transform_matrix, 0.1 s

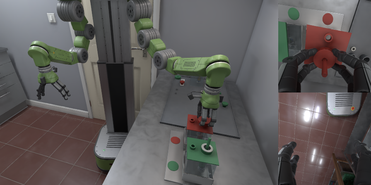R 373 -266 972, 0 0 -100, 0 100 0, 126, tips 18 -74 147, 18 74 147, -18 74 147, -18 -74 147. L 546 504 965, 0 0 -100, -100 10 0, 31, tips 19 23 145, 18 -24 146, -18 -24 145, -18 24 145. Base. Camera 1124 243 1454, -85 -4 -52, -4 100 -1
right matrix: -1.000 0.000 -0.001 0.373 0.000 1.000 0.000 -0.266 0.001 0.000 -1.000 0.972; gripper: 0.126; thumb: 0.018 -0.074 0.147; index: 0.018 0.074 0.147; middle: -0.018 0.074 0.147; ring: -0.018 -0.074 0.147
left matrix: -0.098 -0.995 0.000 0.546 -0.995 0.098 -0.001 0.504 0.001 0.000 -1.000 0.965; gripper: 0.031; thumb: 0.019 0.023 0.145; index: 0.018 -0.024 0.146; middle: -0.018 -0.024 0.145; ring: -0.018 0.024 0.145
base: 0.000 0.000 0.000

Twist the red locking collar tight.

right matrix: -1.000 0.000 -0.001 0.374 0.000 1.000 -0.001 -0.266 0.001 -0.001 -1.000 0.972
left matrix: -0.590 -0.807 -0.001 0.546 -0.807 0.590 -0.001 0.504 0.002 0.000 -1.000 0.963; gripper: 0.016; thumb: 0.018 0.000 0.134; index: 0.018 0.011 0.129; middle: -0.018 0.011 0.129; ring: -0.018 -0.012 0.128
